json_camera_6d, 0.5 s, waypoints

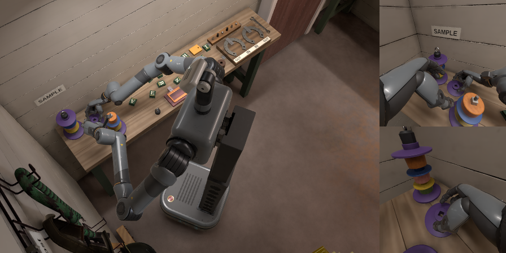R -546 -50 1834, -16 89 42, -95 -25 18, 33, tips 17 12 124, 27 80 125, 6 44 75, -13 40 66. L -476 -15 1636, 4 -16 99, 99 14 -2, 68, tips 17 -4 124, 27 -89 125, 6 -89 125, -13 -40 66. Base. Camera 1685, 4 -44 -90
{"right": {"position": [-0.546, -0.050, 1.834], "rotation": [-0.269, 0.371, -0.889, -0.950, -0.253, 0.182], "gripper": 0.033, "thumb": [0.017, 0.012, 0.124], "index": [0.027, 0.080, 0.125], "middle": [0.006, 0.044, 0.075], "ring": [-0.013, 0.040, 0.066]}, "left": {"position": [-0.476, -0.015, 1.636], "rotation": [0.134, -0.978, -0.162, 0.990, 0.139, -0.021], "gripper": 0.068, "thumb": [0.017, -0.004, 0.124], "index": [0.027, -0.089, 0.125], "middle": [0.006, -0.089, 0.125], "ring": [-0.013, -0.040, 0.066]}, "base": [0.000, 0.000, 0.000]}

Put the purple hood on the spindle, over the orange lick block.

{"right": {"position": [-0.547, -0.044, 1.847], "rotation": [-0.273, 0.370, -0.888, -0.948, -0.258, 0.185], "gripper": 0.033, "thumb": [0.017, 0.012, 0.124], "index": [0.026, 0.081, 0.125], "middle": [0.006, 0.044, 0.074], "ring": [-0.013, 0.040, 0.066]}, "left": {"position": [-0.476, -0.016, 1.637], "rotation": [0.134, -0.978, -0.162, 0.990, 0.139, -0.021], "gripper": 0.069, "thumb": [0.017, -0.005, 0.124], "index": [0.028, -0.089, 0.125], "middle": [0.006, -0.090, 0.125], "ring": [-0.013, -0.040, 0.066]}, "base": [0.000, 0.000, 0.000]}
